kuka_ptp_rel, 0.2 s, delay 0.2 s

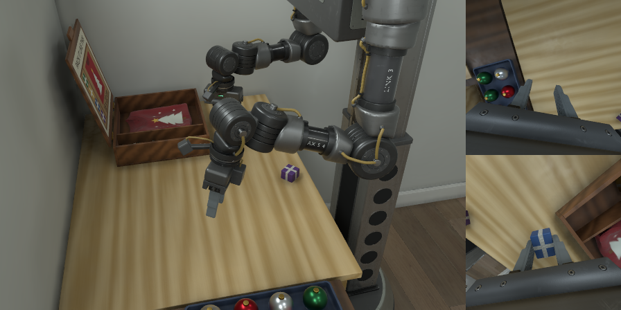R joints -15 2 -14 115 -9 -100 -38, 301 -180 871, 0 0 -100, 87 -50 0, 36. L joints -1 8 -8 117 23 -104 -42, 423 279 952, 21 0 -98, -49 -87 -10, 44. Torso joints 944. Base. Camera 545 1004 1610, -18 -79 -58, -97 24 -2

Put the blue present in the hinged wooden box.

R: PTP_REL {A1 3.63, A2 -1.10, A3 2.78, A4 -3.31, A5 -1.31, A6 -0.03, A7 -6.32}
R: GRIP(32.8)
L: PTP_REL {A1 -0.06, A2 0.01, A3 0.02, A4 0.09, A5 0.01, A6 0.00, A7 -0.02}
